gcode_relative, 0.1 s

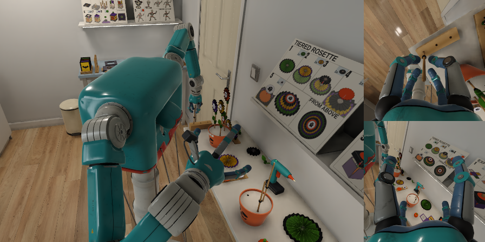R 350 -295 577, 25 96 -7, 89 -26 -37, 126, tips 0 -73 123, 72 0 123, 0 72 123, -72 0 123. L 84 632 149, -4 15 -99, 70 70 8, 27, tips 0 20 124, 20 0 123, 0 -20 123, -20 0 123. Base. Camera 386 -785 953, -23 82 -52, 96 27 1

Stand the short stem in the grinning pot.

T2 G91 G1 X-0.5 Y-0.2 Z-7.0 A0.0 B0.0 C0.0 S26.8
